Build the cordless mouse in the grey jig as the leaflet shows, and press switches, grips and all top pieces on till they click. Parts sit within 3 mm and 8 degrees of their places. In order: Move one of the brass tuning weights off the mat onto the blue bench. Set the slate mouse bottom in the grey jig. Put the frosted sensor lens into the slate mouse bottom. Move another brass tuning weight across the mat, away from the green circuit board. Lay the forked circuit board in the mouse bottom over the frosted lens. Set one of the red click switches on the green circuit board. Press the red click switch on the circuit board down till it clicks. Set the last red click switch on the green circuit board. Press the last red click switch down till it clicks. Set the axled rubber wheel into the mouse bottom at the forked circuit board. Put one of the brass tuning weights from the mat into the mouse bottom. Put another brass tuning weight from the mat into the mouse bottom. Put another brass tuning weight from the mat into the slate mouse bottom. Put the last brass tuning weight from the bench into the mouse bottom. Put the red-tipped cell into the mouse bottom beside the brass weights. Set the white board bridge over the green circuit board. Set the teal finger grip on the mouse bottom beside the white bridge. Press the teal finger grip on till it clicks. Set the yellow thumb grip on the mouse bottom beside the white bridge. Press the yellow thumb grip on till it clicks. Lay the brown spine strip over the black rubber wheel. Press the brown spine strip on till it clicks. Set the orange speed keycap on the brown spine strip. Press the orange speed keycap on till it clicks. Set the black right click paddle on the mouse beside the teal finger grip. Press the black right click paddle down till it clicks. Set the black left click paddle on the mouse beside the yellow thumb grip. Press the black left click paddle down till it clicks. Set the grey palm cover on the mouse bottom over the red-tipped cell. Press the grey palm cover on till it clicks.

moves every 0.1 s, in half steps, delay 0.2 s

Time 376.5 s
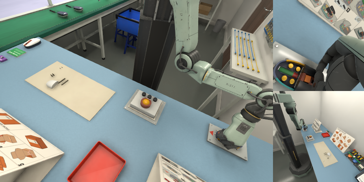C550 R624641307511597523443525422000t522548628i525563630m508553582r486550573e574587384

R501528502t500503499i500498500m500500499r500500499
R501534504t501503500i500498501m500500497r500500498
R502536506r500501497
R504536505m500500497
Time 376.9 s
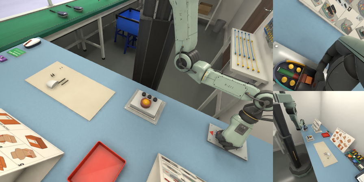C550 R624643307512597522443525421000t522548626i526562628m508553582r486550573e574587384

hold
Rr500500499
hold
R505532507
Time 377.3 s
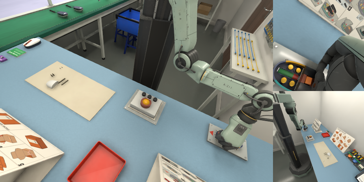C550 R624643306514597521444525421000t522547626i526561627m508553578r486551570e574587384

R505520507
R505504507
R505492507
R504482505m500501499
R501478504
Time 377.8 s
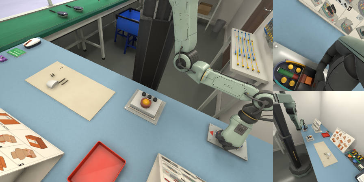C550 R624643307513597522443525422000t522548627i526562628m508553578r486551569e574588384

R500480500500500500500
hold
hold
hold
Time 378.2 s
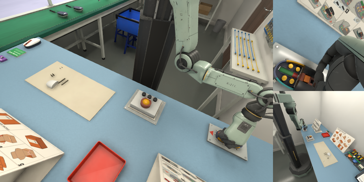C550 R625639307512597522443525422000t522548628i525563630m508554577r486551569e574587384

R499498503488500507500
R498494507473500515500i500498499m500499502r500500501
R499494509468502517500t500500499i500502500m500500502r500499505
R500494506468502517500t500497500i499505500m500497507r500499507
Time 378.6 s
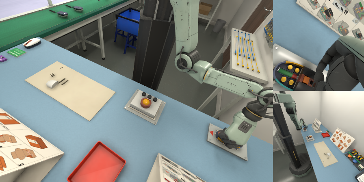C550 R625638307511597521443524421000t522548628i525563630m508554577r486551569e574588385

R500496506470500516500i499505500m500499509r500499507
R500498504472500515500r500499506
R499498503482500509500m500502504
Rm500500503
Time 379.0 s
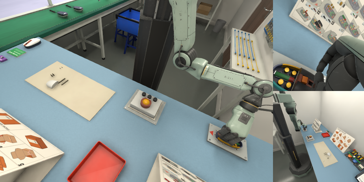C550 R624637308498600495441495419000t522546628i525567630m508551584r486549576e574590392

Rm500500502
hold
R500498500
R501484502
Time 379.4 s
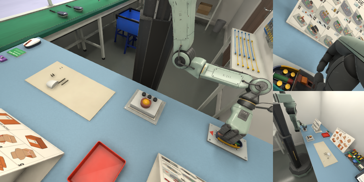C550 R623637308494599487442486420000t522545628i524568630m508552589r486549580e574591394

R500470500
R500478500
R500492500
hold
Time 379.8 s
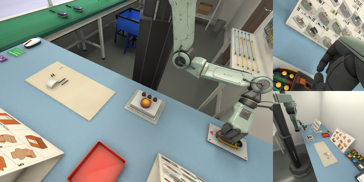C550 R624634308494599487442486420000t522545628i524568630m508552589r486549580e574590394

hold
Ri500500501
Rt500496506i498506508
Rt500481517i496523518
Rt499460520i495543517
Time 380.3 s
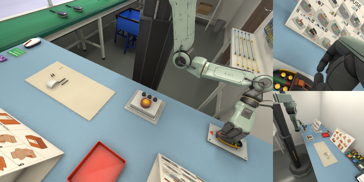C550 R624632308494599487442486420000t522545628i524569631m508552589r486549580e574590394

Rt498452513i497544509
Rt499466503
Rt499481498i501514498
Rt499492498
